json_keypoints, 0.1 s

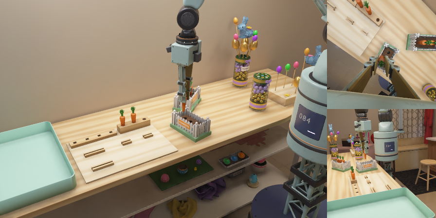R 517 -357 948, 1 -1 -100, -87 -50 -1, 23. Base. Camera 1193 645 1543, -43 -76 -48, -87 50 0
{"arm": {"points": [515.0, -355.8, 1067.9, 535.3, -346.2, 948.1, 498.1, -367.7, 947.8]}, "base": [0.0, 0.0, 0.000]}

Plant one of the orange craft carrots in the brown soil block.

{"arm": {"points": [492.9, -330.3, 1057.9, 511.0, -323.8, 937.9, 474.4, -337.1, 938.0]}}
